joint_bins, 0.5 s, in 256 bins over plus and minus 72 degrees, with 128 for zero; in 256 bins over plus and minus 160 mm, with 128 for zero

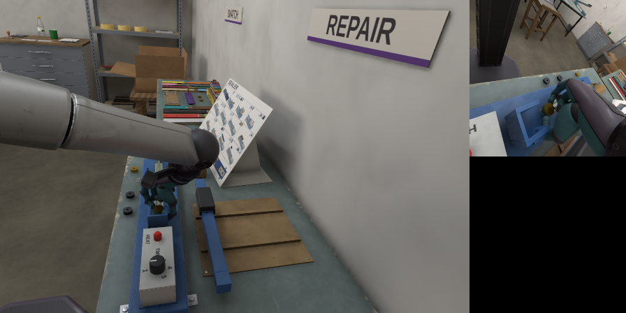R joints 52 98 68 75 124 -79 65, 483 -56 66, 0 0 -100, -63 77 0, 16, tips 15 25 107, 17 68 108, 6 44 64, -10 42 57, -22 42 52. Torso joints 847. Base. Camera 497 -621 511, 25 86 -45, 97 -24 8

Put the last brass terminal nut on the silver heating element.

129 124 130 131 130 126 130 52 129 129 128 128 128 128 128 127 133 128 128 133 129 125 133 128 128 128 128
